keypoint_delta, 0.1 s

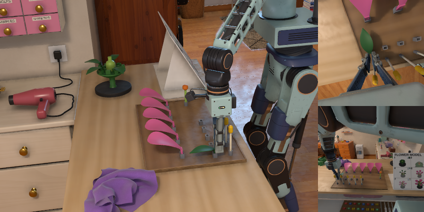R 137 700 1181, 0 100 1, -11 -1 99, 8. Base. Camera 1527, -3 42 90, 100 7 0

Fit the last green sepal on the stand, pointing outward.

R495471509500500507502500492 B500500500
